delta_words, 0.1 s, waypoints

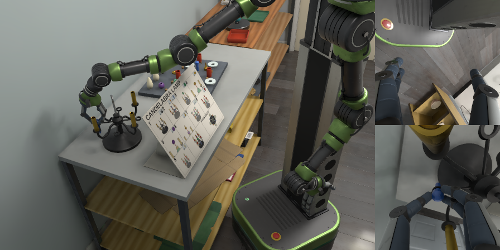R -468 904 1203, -1 100 -1, 100 1 2, 16, tips 0 -18 145, 12 15 147, -12 15 147. L 488 1234 986, 36 92 17, 83 -39 39, 126, tips 0 75 145, 12 -74 147, -12 -74 147. Base. Camera 1810, -5 62 78, 100 7 0

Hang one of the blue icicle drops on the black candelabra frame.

R right 0 close 15t500508497i500492497m500493498 L right 0 tipleft 1 B500500500
